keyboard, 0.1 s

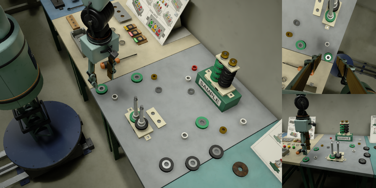R -163 866 720, -7 100 2, -76 -4 -65, 70. Camera 970, 0 81 59, 100 0 0

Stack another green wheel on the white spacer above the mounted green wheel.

> a3 f11 w3 l1
